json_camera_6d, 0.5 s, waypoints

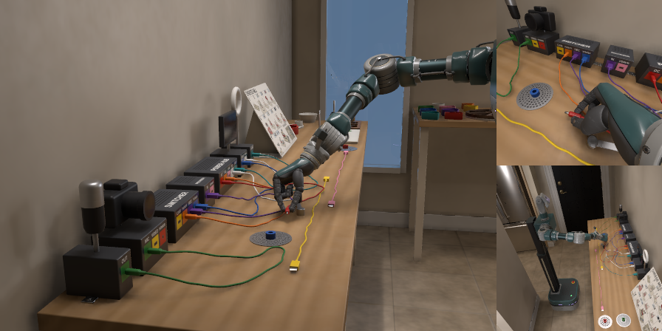R 100 107 1380, -5 95 -31, -99 -1 12, 0, tips 16 35 124, 16 56 126, 7 44 65, -10 40 58, -21 40 52. Base. Camera 454, -2 -97 -23
{"arm": {"position": [0.100, 0.107, 1.380], "rotation": [-0.113, -0.311, -0.944, -0.992, -0.012, 0.123], "gripper": 0.000, "thumb": [0.016, 0.035, 0.124], "index": [0.016, 0.056, 0.126], "middle": [0.007, 0.044, 0.065], "ring": [-0.010, 0.040, 0.058], "little": [-0.021, 0.040, 0.052]}, "base": [0.000, 0.000, 0.000]}

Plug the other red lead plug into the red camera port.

{"arm": {"position": [0.086, 0.094, 1.370], "rotation": [-0.265, -0.330, -0.906, -0.953, -0.051, 0.297], "gripper": 0.000, "thumb": [0.017, 0.047, 0.120], "index": [0.018, 0.044, 0.121], "middle": [0.007, 0.045, 0.063], "ring": [-0.010, 0.041, 0.057], "little": [-0.021, 0.041, 0.052]}, "base": [0.000, 0.000, 0.000]}
